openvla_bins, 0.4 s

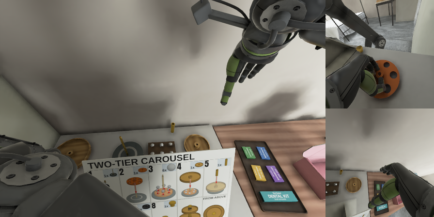R 176 -56 342, 0 72 70, 48 -61 63, 96, tips 15 -12 123, 21 106 124, 4 106 125, -13 107 122, -28 104 102. L -412 402 495, -27 85 46, -72 -49 49, 11, tips 17 -28 106, 18 -64 107, 6 -44 74, -10 -40 66, -21 -39 60. Base. Camera 642, 0 -71 -70

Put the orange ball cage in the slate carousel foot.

128 128 128 128 128 128 255 128 128 128 128 128 128 128 128 128 128 128 128 128 128 128 128 114 116 128 128 125 0 129 123 126 129 133 126 128 128 125 128 128 125 128 128 126 128 128 128
